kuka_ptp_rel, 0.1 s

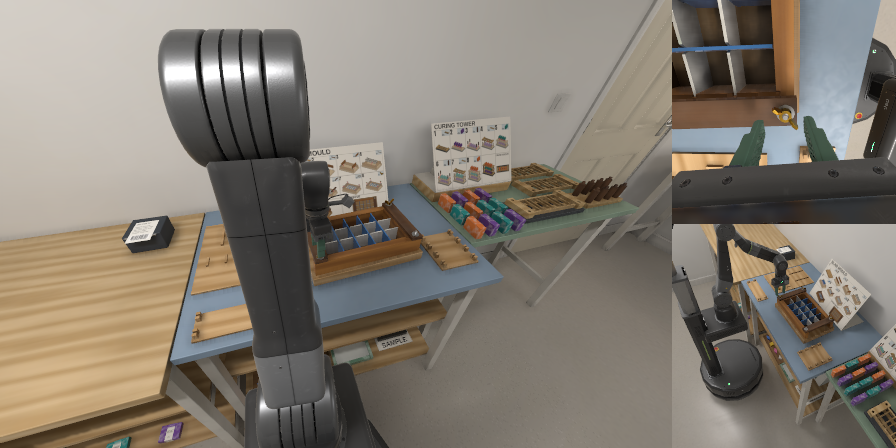R joints 7 19 101 0 60 77, 428 -109 992, 0 0 -100, -99 -11 0, 44. Torso joints 437. Base. Camera -86 -23 1490, 76 -20 -62, -26 -97 0

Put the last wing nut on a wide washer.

PTP_REL {A1 -2.52, A2 0.16, A3 -0.86, A4 0.00, A5 0.68, A6 2.52}
GRIP(31.5)
